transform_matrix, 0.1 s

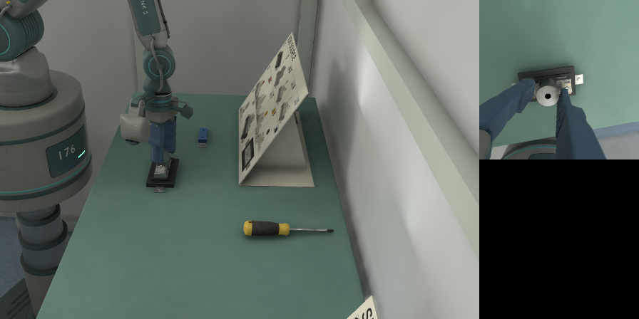R 395 61 885, 0 -10 -99, 2 -99 10, 42. Camera 1051 -894 1601, -35 77 -53, 90 43 3
matrix: 1.000 0.019 -0.002 0.395 0.018 -0.995 -0.102 0.061 -0.004 0.102 -0.995 0.885; gripper: 0.042

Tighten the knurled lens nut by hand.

matrix: 1.000 0.030 0.003 0.395 0.030 -0.994 -0.103 0.061 0.000 0.103 -0.995 0.885; gripper: 0.004
